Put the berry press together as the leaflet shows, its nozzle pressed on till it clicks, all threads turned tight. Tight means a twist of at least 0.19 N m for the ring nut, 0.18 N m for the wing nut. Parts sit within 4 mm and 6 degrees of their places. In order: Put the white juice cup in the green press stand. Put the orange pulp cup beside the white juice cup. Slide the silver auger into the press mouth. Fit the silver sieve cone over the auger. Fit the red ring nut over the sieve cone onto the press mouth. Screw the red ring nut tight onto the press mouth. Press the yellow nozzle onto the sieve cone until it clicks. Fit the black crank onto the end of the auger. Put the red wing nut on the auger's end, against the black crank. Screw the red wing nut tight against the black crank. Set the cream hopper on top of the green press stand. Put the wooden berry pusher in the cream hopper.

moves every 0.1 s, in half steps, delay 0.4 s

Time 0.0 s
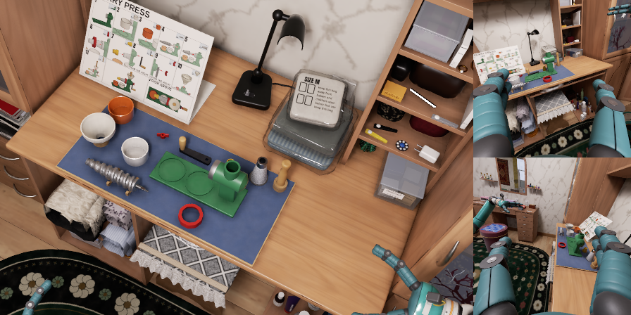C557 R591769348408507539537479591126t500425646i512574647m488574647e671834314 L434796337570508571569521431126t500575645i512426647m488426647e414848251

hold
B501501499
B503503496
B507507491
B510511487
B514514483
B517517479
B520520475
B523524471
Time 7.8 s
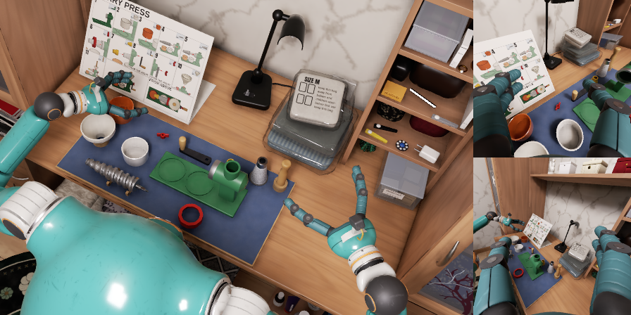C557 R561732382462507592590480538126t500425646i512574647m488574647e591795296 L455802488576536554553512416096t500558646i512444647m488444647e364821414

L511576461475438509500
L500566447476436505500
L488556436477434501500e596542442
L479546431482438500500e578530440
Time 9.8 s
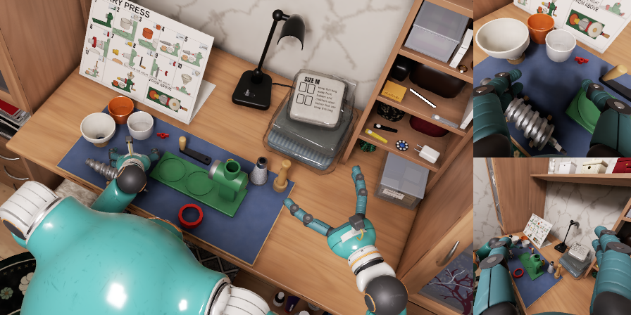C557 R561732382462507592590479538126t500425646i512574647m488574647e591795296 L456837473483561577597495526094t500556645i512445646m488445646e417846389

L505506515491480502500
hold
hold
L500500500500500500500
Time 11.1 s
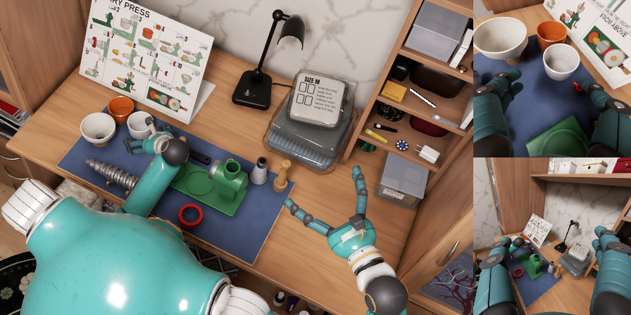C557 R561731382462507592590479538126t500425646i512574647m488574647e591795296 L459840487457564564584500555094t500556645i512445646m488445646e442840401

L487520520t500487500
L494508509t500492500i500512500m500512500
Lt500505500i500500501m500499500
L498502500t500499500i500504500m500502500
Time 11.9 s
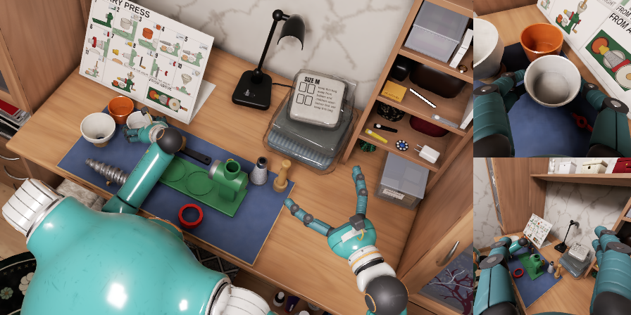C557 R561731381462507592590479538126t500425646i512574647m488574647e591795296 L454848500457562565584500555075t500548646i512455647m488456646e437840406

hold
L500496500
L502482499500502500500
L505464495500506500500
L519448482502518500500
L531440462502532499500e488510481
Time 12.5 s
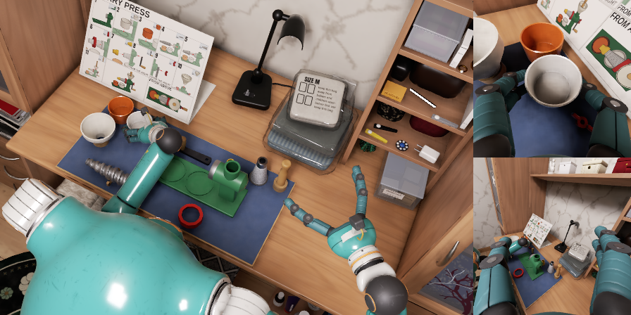C557 R561731382462507592590479538126t500425646i512574647m488574647e591795296 L453848500457563565584500555070t500546646i512457647m488459647e437840406

L536446434502548499500e466520459
L534460414502560500500e448526441
L537478402501566502500e436526430
L544494401500568502500e431520435
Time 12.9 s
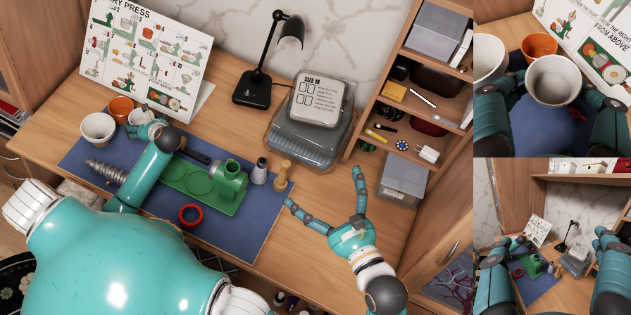C557 R562731382462507592590479538126t500425646i512574647m488574647e591795296 L458839496466562571590500543070t500546646i512457647m488459647e437840405

L556504408498568501500e434514450
L570510420498568501500e443508470
L584518431498568500500e452504487
L592524441499566498500e458502503
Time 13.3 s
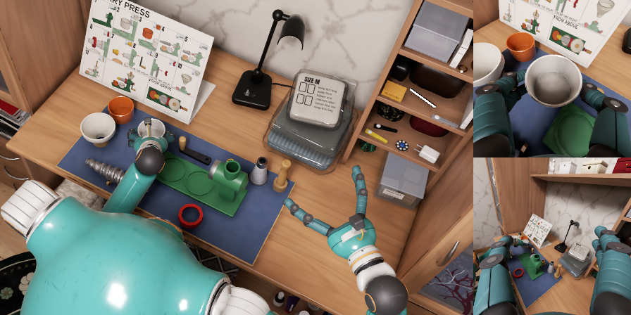C557 R561731382462507592590479538126t500425646i512574647m488574647e591795296 L467833476501562579600500498070t500546646i512457647m488459647e424846391

L589526451500558498500e468498513
L581528459500550498500e479498520
L564524472500536498500e489498520
L543518483499524498500
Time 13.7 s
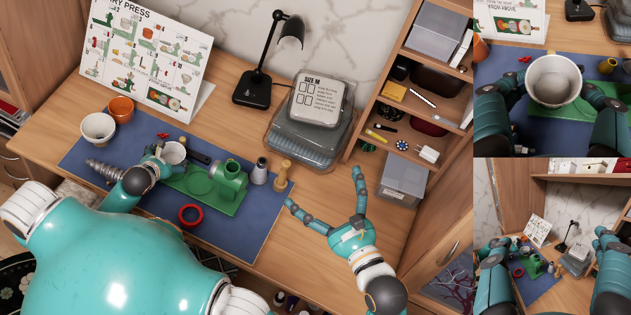C557 R561731382462507592590479538126t500425646i512574647m488574647e591795296 L484836461538562568587501450070t500546646i512457647m488459647e414847388

L520506492
L505502497500504500500
hold
hold
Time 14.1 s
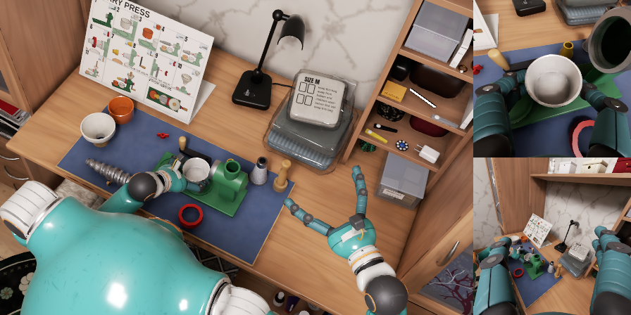C557 R561731382462507592590479538126t500425646i512574647m488574647e591795296 L499841454556562555570500428070t500546646i512457647m488459647e411846391

L500510502500500502500
L500520502499500504500
L500522502499500504500
L500518500
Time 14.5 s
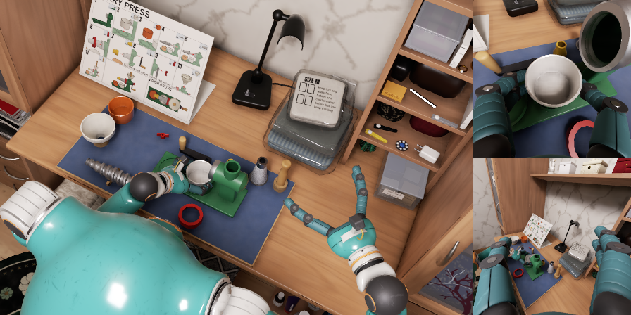C557 R561731382462507592590479538126t500425646i512574647m488574647e591795296 L499842453557562554568500427070t500546646i512457647m488459647e411846392

L500510500
Lt500487499i500512499m500510499
Lt500496500i500504500m500503500
Lt500501500i500499500m500499500
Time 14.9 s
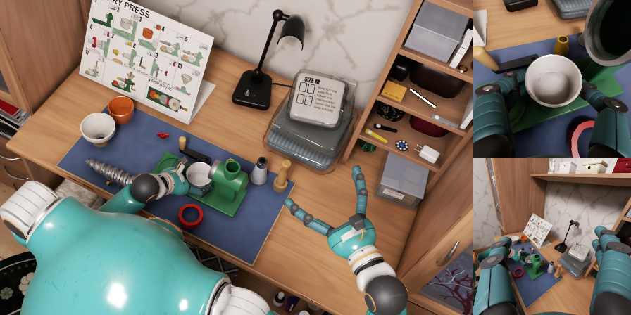C557 R561731382462507592590479538126t500425646i512574647m488574647e591795296 L499846454556563554568501427070t500546646i512457647m488459647e410846391

L500500498t500502500i500498500m500498500
Lt500503500i500497500m500497500
Lt500504500i500496500m500496500
Lt500509500i500490500m500489500
Lt500506500i500492500
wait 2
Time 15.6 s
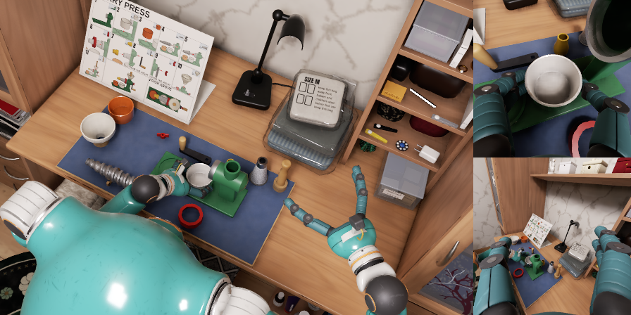C557 R561731382462507592590479538126t500425646i512574647m488574647e591795296 L499846453556563554568501427077t500549646i512454647m488456647e410846391

L488482489
L476464480t500501500i500498500m500499500
L464452477m500499500e492498500
L456446486498498501500e493498511
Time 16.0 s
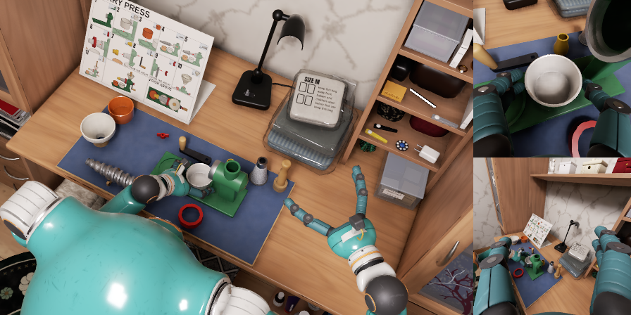C557 R561731382462507592590479538126t500425646i512574647m488574647e591795296 L499846453556563554568501427091t500555646i512447647m488446647e410846391

L445448524497494503500e496496534
L435454567497490503500e497492557
L429468594499488506500e488486567
L426482606498488508500e482482570
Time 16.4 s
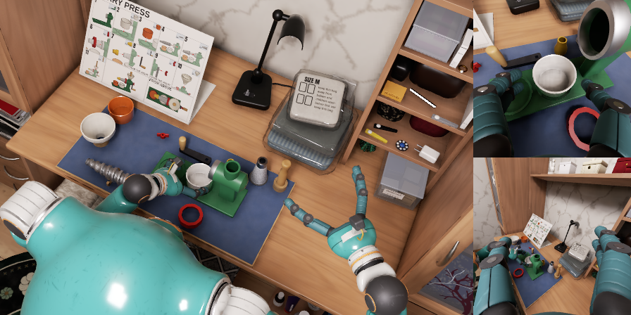C557 R561731382462507592590479538126t500425646i512574647m488574647e591795296 L492837449555564554569501427093t500556646i512445647m488446647e408846391

L423492609499488512500e474478566
L420498607499490514500e468476560
L416496604499490514500e466472556
L411496600497488514500e467472554
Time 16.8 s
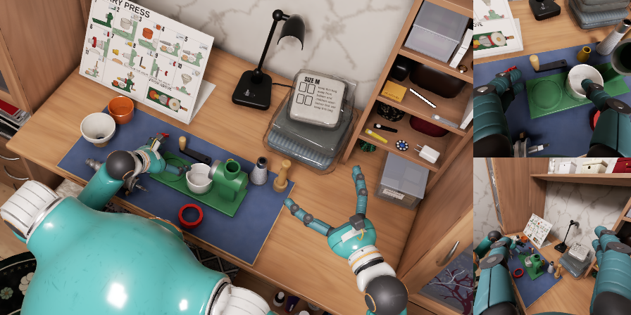C557 R561731382462507592590479538126t500425646i512574647m488574647e591795296 L477829467549566557574503433093t500556646i512445647m488446647e406843404

L408498596493484511500e470470550
L405506589488482506500e472472543
L405522574484480500500
L408536552482478496500
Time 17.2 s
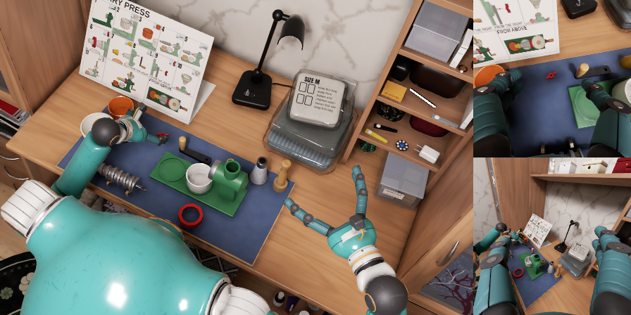C557 R561731382462507592590479538126t500425646i512574647m488574647e591795296 L459828490537572559579510439093t500556646i512445647m488446647e399838416

L425536530486482497500
L450526513490488498500
L476514505
L494506501498498500500
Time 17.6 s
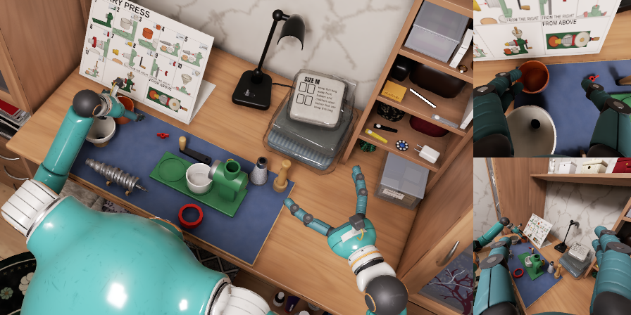C557 R561731382462507592590479538126t500425646i512574647m488574647e591795296 L439833506528579555586504450093t500556646i512445647m488446647e394833422

hold
hold
hold
hold
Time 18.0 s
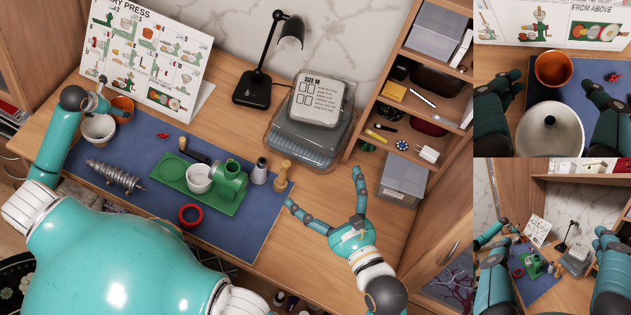C557 R561731382462507592590479538126t500425646i512574647m488574647e591795296 L432836508527581553589500454093t500556646i512445647m488446647e392833421

L506516512
L511534523
L516546528
L516544530502498500500t500495500i500504500m500504500
L513534524t500487500i500511500m500512500
L509522514i500511500
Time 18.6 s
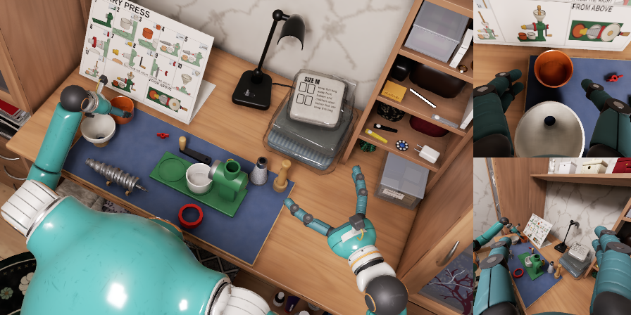C557 R561731382462507592590479538126t500425646i512574647m488574647e591795296 L433839509526581553589501454093t500556646i512445647m488446647e393834421

L503512507i500511500m500512500
Lt500505500i500499500m500499500
Lt500499500i500502500m500502500
Lt500491500i500506500m500506500
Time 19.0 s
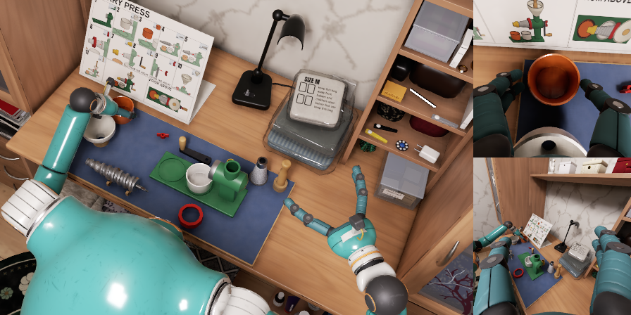C557 R561731382462507592590479538126t500425646i512574647m488574647e591795296 L436847515526581553589501455080t500549646i512451647m488452647e396834422

Lt500482499i500514499m500514499
Lt500483498i500515498m500515498
Lt500483498i500516498m500516498
hold
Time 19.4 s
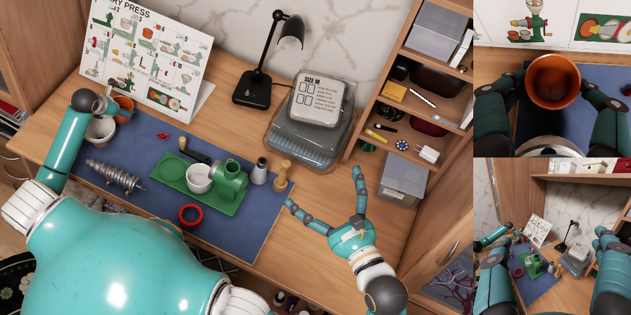C557 R561731382462507592590479538126t500425646i512574647m488574647e591795296 L436848515526580553589501455075t500548646i512455647m488456647e396834422

L502496500
L504480499500502500500
L511460496500506500500
L536446488502514499500
L564442474502524499500
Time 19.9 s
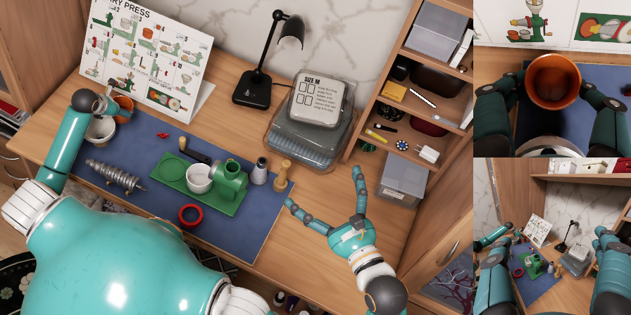C557 R561731382462507592590479538126t500425646i512574647m488574647e591795296 L436848515526581553589501455070t500545646i512457647m488459647e396834422

L581454445500532500500
L583470419500536500500e506506493
L573486396500538500500
L562494385500538500500
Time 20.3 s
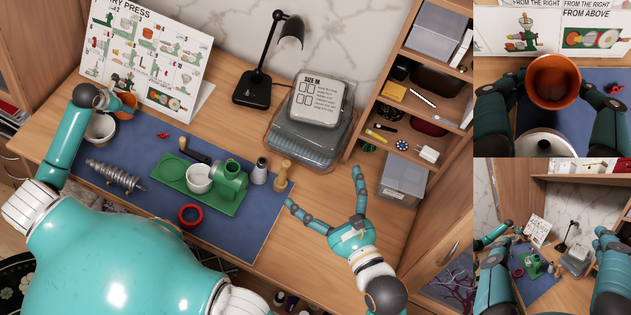C557 R561731382462507592590479538126t500425646i512574647m488574647e591795296 L444838512532580551584501446070t500545646i512457647m488459647e398832426

L558502384498538500500
L557510386498538500500
L563522398498536500500
L567528417498530500500
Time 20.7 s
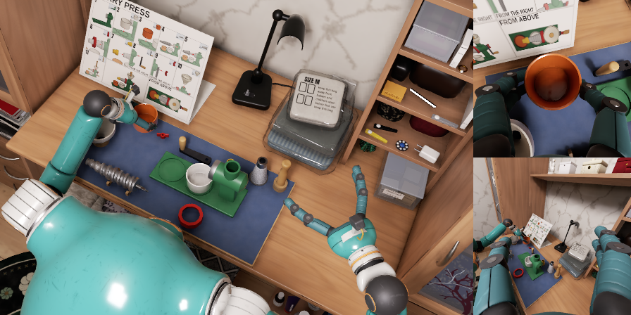C557 R561731382462507592590479538126t500425646i512574647m488574647e591795296 L461834488545580540564502424070t500545646i512457647m488459647e398835422

L558526444498524500500
L541520466500516500500
L520512484500508500500
hold
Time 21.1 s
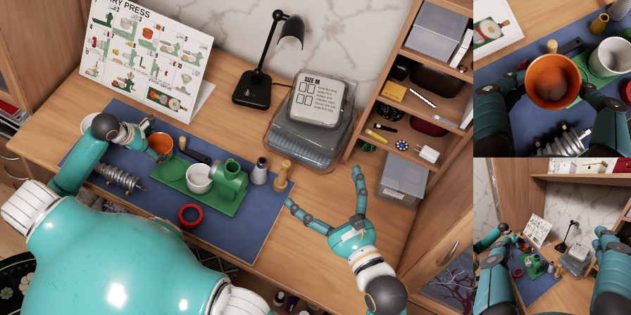C557 R561731382462507592590479538126t500425646i512574647m488574647e591795296 L473838469552580528546501411070t500545646i512457647m488459647e400839414

hold
hold
L500510500
L498520500498500501500
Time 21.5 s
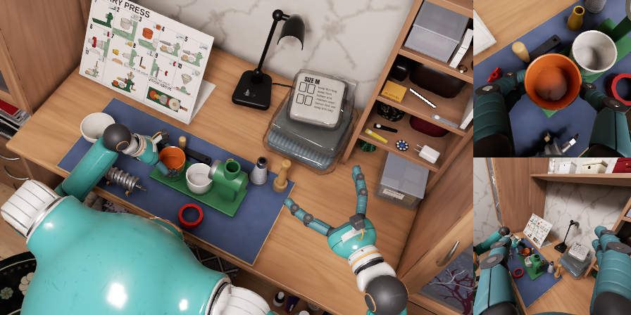C557 R561731382462507592590479538126t500425646i512574647m488574647e591795296 L479841465554580524539501408070t500545646i512457647m488459647e401840413

L498522500
L500518500
hold
L500504500t500487498i500511499m500511499
L498500500t500496500i500504500m500504500
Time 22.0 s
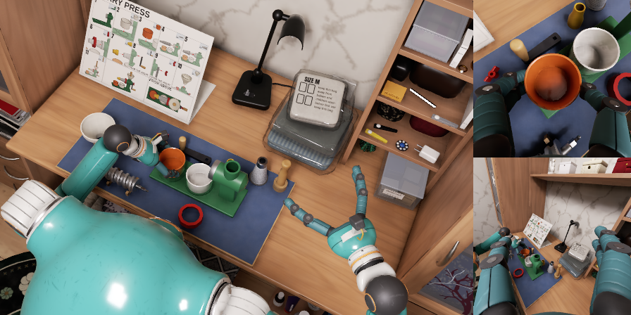C557 R561731382462507592590479538126t500425646i512574647m488574647e591795296 L478844465554581523539500408070t500545646i512457647m488459647e401840411

L498498500t500501500i500499500m500499500
Lt500502500i500498500m500498500
Lt500503500i500496500m500496500
Lt500504500i500496500m500496500
Lt500509500i500490500m500489500
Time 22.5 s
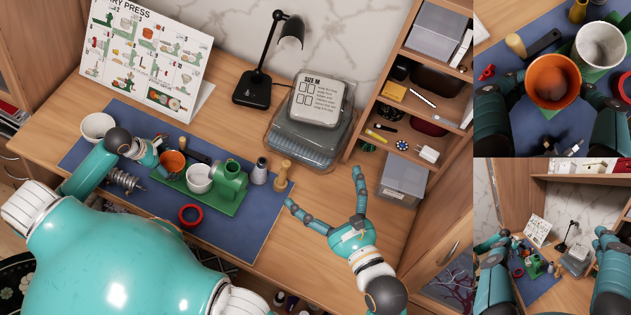C557 R561731382462507592590479538126t500425646i512574647m488574647e591795296 L478845464554581523539500408071t500546646i512457647m488458647e400840410

Lt500506500i500492500m500491500
hold
hold
L491482496
L479460491
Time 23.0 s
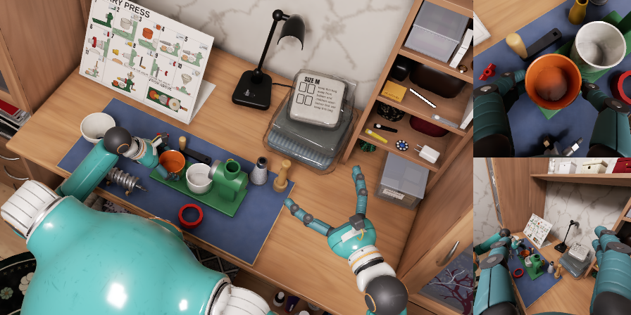C557 R561731382462507592590479538126t500425646i512574647m488574647e591795296 L478845464554581523539500408086t500553646i512450647m488451647e400840411

L474444490504502501500
L475438494510502502500t500494500i500504500m500504500e478480534
L489444512532508505500t500487500i500512500m500512500e469476538
L503454531553516510500
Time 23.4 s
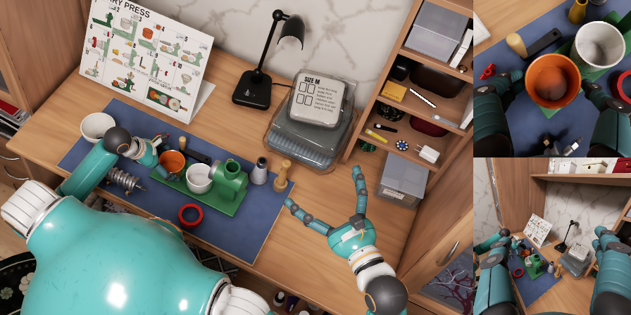C557 R561731382462507592590479538126t500425646i512574647m488574647e591795296 L476841464554581523539500408091t500555646i512446647m488447647e400840412

L507462539569524512500i500512500m500512500
L505462540577530514500t500496500i500505500m500505500
L499468533579536514500t500497500i500505500m500505500
L496474526578540516500t500496500
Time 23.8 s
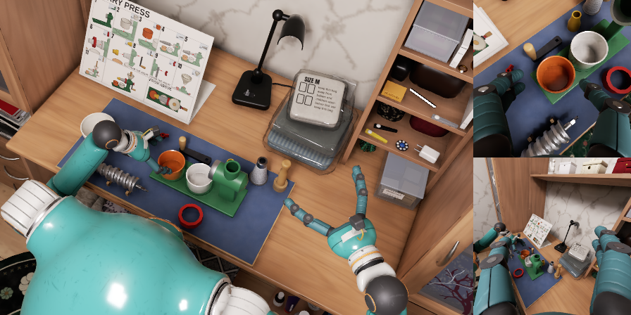C557 R561732382462507592590480538126t500425646i512574647m488574647e591795296 L473831465553578534535517408077t500547646i512453647m488453647e394836419

L492486517578542518500t500500499i500506500m500506500
L491494510580546519500t500498500i500502500m500502500
L488502506579548522500t500494499i500504499m500504499
L486508499578550526500t500498500i500499500m500499500e410422491
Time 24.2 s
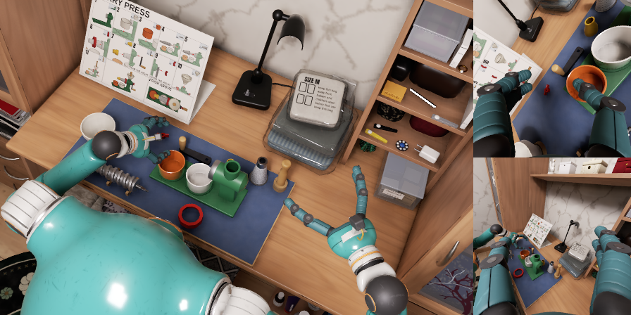C557 R561731382462507592590479538126t500425646i512574647m488574647e591795296 L474823473557557559510567426063t500541646i512461647m488461647e380831417

L479512493577554530500
L474516488574556534500
L467516484568558534500
L463512481564560535500
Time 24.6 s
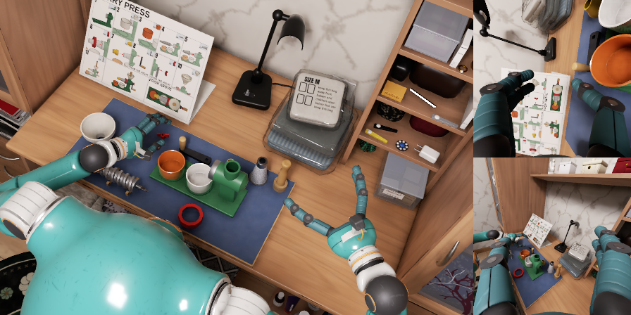C557 R561731382462507592590479538126t500425646i512574647m488574647e591795296 L472821475571531563479595477055t500537645i512465646m488465646e360818412

L458510478557560536500
L454510475551562537500
L453512475547564536500
L453514475544564533500
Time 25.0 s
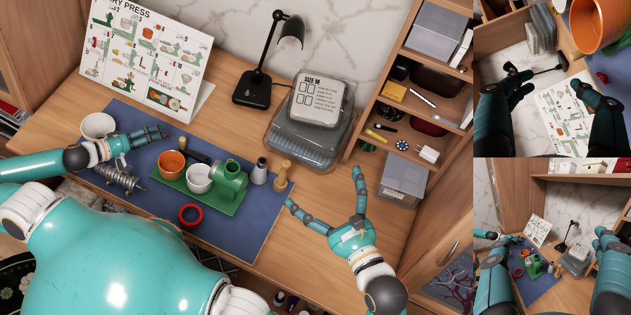C557 R561731382462507592590479538126t500425646i512574647m488574647e591795296 L466824472588522542460582540057t500538645i512463647m488464647e347794418

L452518477542566530500
L452522478541566528500
L451528480541566528500
L451532482539568528500
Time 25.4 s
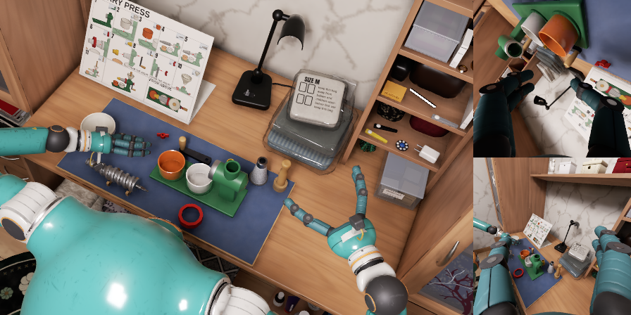C557 R561731382462507592590479538126t500425646i512574647m488574647e591795296 L456828466593536511472549583057t500538645i512463647m488463647e346770426

L449530488537562527500
L449526490533554524500
L459518492526540518500
L472512496518526512500
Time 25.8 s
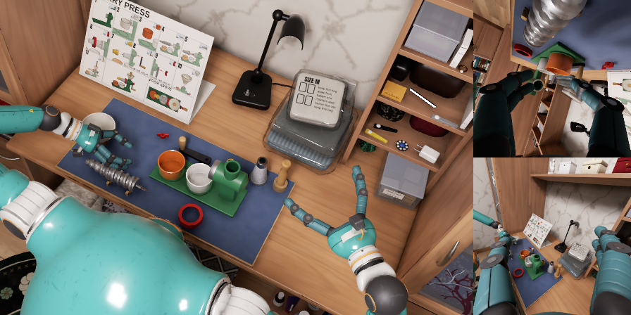C557 R561731382462507592590479538126t500425646i512574647m488574647e591795296 L445833461581556482510518598057t500538645i512463647m488463647e349763431

L486504497508512508500
hold
hold
hold
